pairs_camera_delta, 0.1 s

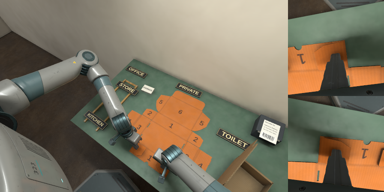R 98 359 866, -4 49 87, -81 -53 26, 0. L -44 285 944, 23 65 73, -77 -33 54, 0. Base. Camera 946, -9 -57 -81

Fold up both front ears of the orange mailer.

R: position x=+29 y=-5 z=-46 rotation rx=-2.7 ry=+3.5 rz=-2.1 | L: position x=-14 y=-21 z=-13 rotation rx=+1.1 ry=-1.2 rz=+0.8 | base forward=+0 left=+0 turn_left=+0.0
